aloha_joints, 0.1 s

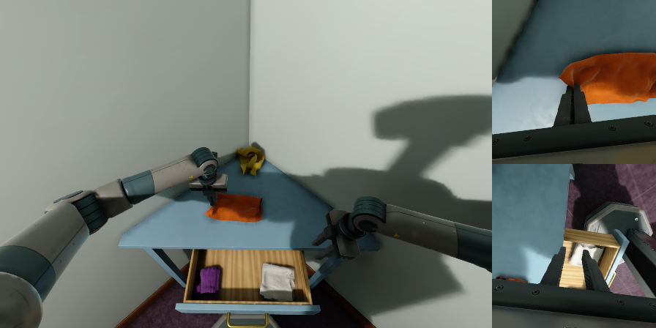R joints 33 59 -69 126 -123 70 -26, 383 -242 872, 0 24 -97, -100 2 0, 34. L joints 48 27 -71 91 -128 88 -123, 584 132 846, 3 0 -100, -2 -100 0, 3. Torso joints 874. Base. Head 0 49. Camera 134 -1 1597, 66 0 -75, 0 -100 0
[0.845, 0.466, -1.235, 1.590, -2.238, 1.532, -2.141, 0.02, 0.571, 1.032, -1.201, 2.206, -2.154, 1.221, -0.455, 0.27, 0.874, 0.000, 0.000, 0.000, 0.000, 0.848]

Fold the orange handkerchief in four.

[0.858, 0.454, -1.244, 1.616, -2.255, 1.562, -2.107, 0.04, 0.571, 1.033, -1.201, 2.205, -2.154, 1.220, -0.456, 0.27, 0.874, 0.000, 0.000, 0.000, -0.001, 0.848]
